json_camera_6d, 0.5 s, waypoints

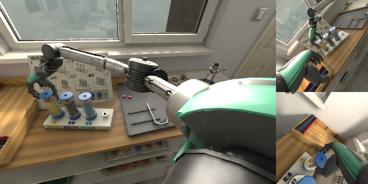R -412 12 525, -5 76 65, -99 5 -13, 49, tips 14 14 124, 24 78 126, 6 78 125, -10 41 57, -22 42 51. L -453 114 264, -4 77 64, -16 62 -76, 50, tips 15 -14 124, 21 -79 125, 4 -79 125, -12 -80 122, -27 -82 109. Base. Head -45 37. Camera 541, 5 -77 -64
{"right": {"position": [-0.412, 0.012, 0.525], "rotation": [0.133, 0.645, -0.752, -0.990, 0.050, -0.131], "gripper": 0.049, "thumb": [0.014, 0.014, 0.124], "index": [0.024, 0.078, 0.126], "middle": [0.006, 0.078, 0.125], "ring": [-0.010, 0.041, 0.057], "little": [-0.022, 0.042, 0.051]}, "left": {"position": [-0.453, 0.114, 0.264], "rotation": [0.986, 0.133, -0.096, -0.159, 0.624, -0.765], "gripper": 0.050, "thumb": [0.015, -0.014, 0.124], "index": [0.021, -0.079, 0.125], "middle": [0.004, -0.079, 0.125], "ring": [-0.012, -0.080, 0.122], "little": [-0.027, -0.082, 0.109]}, "base": [0.000, 0.000, 0.000], "head": [-0.792, 0.643]}

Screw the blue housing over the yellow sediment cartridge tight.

{"right": {"position": [-0.413, 0.013, 0.525], "rotation": [-0.758, 0.386, -0.525, -0.650, -0.512, 0.562], "gripper": 0.034, "thumb": [0.016, 0.030, 0.122], "index": [0.023, 0.070, 0.125], "middle": [0.006, 0.071, 0.123], "ring": [-0.010, 0.043, 0.056], "little": [-0.022, 0.042, 0.051]}, "left": {"position": [-0.453, 0.114, 0.264], "rotation": [0.986, 0.133, -0.096, -0.159, 0.624, -0.765], "gripper": 0.050, "thumb": [0.015, -0.014, 0.124], "index": [0.021, -0.079, 0.125], "middle": [0.004, -0.080, 0.125], "ring": [-0.012, -0.080, 0.122], "little": [-0.027, -0.082, 0.109]}, "base": [0.000, 0.000, 0.000], "head": [-0.792, 0.643]}
